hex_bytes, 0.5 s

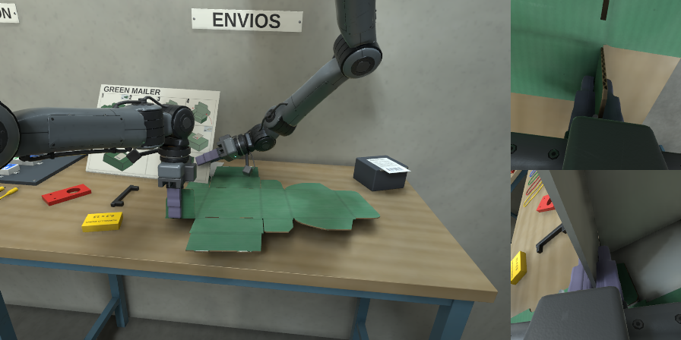R -160 369 953, -92 38 -5, 15 49 86, 7. L -172 382 658, -1 99 -12, -3 -12 -99, 7. Base. Camera 435, 1 38 92, 100 -3 0

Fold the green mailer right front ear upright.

84E88B7F1800800800FF176C7807EB80B7E8872FF5800800800
